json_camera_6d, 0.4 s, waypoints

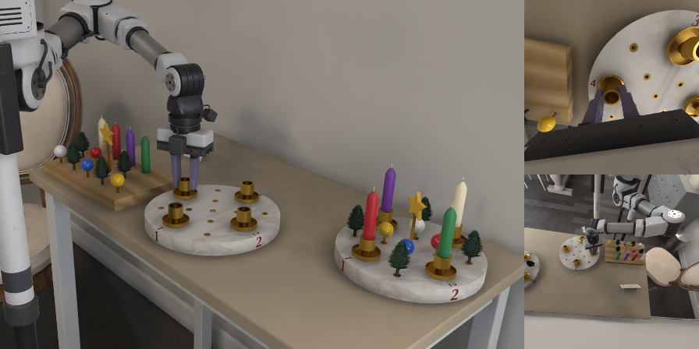R -166 17 1323, -4 93 36, 94 16 -30, 28. Base. Camera 575, 5 -93 -37
{"arm": {"position": [-0.166, 0.017, 1.323], "rotation": [0.338, -0.328, 0.882, 0.940, 0.158, -0.302], "gripper": 0.028}, "base": [0.000, 0.000, 0.000]}

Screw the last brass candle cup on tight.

{"arm": {"position": [-0.166, 0.017, 1.324], "rotation": [0.803, -0.188, 0.566, 0.595, 0.313, -0.740], "gripper": 0.000}, "base": [0.000, 0.000, 0.000]}
